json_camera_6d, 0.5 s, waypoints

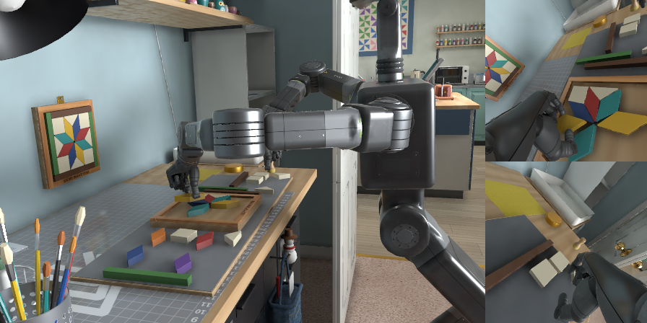R 86 28 1548, 4 97 22, 2 -22 97, 24, tips 16 20 106, 17 74 108, 6 43 74, -10 40 66, -21 39 60. L -148 102 1243, 8 97 23, 50 17 -85, 18, tips 17 -24 107, 17 -69 108, 6 -45 63, -10 -43 56, -22 -42 51. Base. Camera 1302, -4 -97 -22
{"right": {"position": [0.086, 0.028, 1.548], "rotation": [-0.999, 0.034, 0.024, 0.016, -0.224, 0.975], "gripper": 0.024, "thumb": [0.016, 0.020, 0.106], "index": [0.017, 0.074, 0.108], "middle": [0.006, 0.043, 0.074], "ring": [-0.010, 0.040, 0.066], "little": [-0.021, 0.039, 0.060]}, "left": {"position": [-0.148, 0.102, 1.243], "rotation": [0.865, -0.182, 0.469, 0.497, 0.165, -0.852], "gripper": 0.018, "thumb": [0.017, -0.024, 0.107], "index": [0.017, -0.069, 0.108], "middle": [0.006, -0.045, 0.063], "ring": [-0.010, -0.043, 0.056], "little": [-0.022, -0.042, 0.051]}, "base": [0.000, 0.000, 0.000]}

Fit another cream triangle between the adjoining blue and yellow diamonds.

{"right": {"position": [0.139, 0.030, 1.606], "rotation": [-0.947, -0.032, 0.319, 0.318, -0.222, 0.922], "gripper": 0.024, "thumb": [0.017, 0.019, 0.106], "index": [0.017, 0.074, 0.108], "middle": [0.006, 0.043, 0.074], "ring": [-0.010, 0.040, 0.066], "little": [-0.021, 0.039, 0.060]}, "left": {"position": [-0.146, 0.105, 1.248], "rotation": [0.874, -0.185, 0.449, 0.478, 0.168, -0.862], "gripper": 0.003, "thumb": [0.017, -0.033, 0.103], "index": [0.019, -0.057, 0.103], "middle": [0.006, -0.045, 0.063], "ring": [-0.010, -0.044, 0.056], "little": [-0.021, -0.042, 0.051]}, "base": [0.000, 0.000, 0.000]}
